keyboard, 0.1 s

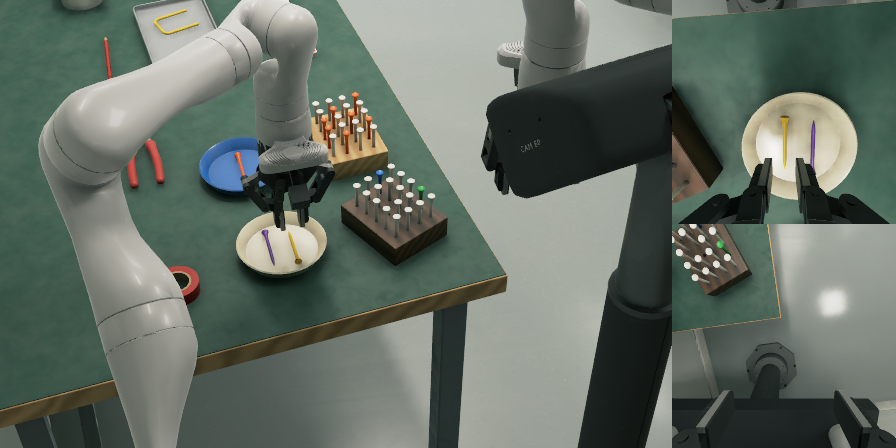R 221 918 1058, 0 100 0, 98 0 18, 85. L -102 1075 1178, 0 100 0, -97 0 -24, 22. Camera 1145, -2 68 73, 100 3 0

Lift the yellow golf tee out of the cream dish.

L> f4
